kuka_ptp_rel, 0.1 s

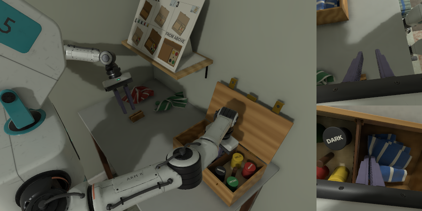R joints 89 17 -108 40 -73 76 -159, 632 -201 39, 0 7 -100, -1 100 7, 5. L joints 112 61 -114 107 123 -64 -54, 439 190 160, 0 -50 -87, -100 -1 0, 35. Torso joints 322. Base. Camera 143 -538 818, 41 65 -64, 82 -58 -5

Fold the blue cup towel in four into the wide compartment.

R: PTP_REL {A1 0.10, A2 0.02, A3 -0.01, A4 0.12, A5 0.01, A6 0.05, A7 0.56}
R: GRIP(6.8)
